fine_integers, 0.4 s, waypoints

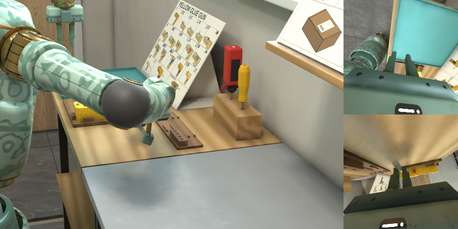R 424 -207 43, 25 74 -63, -95 32 0, 10. L 443 259 161, 0 0 -100, 94 -33 0, 25. Base. Camera -347 -1388 616, 56 75 -36, 81 -59 2
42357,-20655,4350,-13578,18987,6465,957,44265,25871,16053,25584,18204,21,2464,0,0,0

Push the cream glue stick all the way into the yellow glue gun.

42662,-19690,4383,-13582,18984,6462,0,44275,25886,16044,25582,18204,19,2464,-2,-5,-1
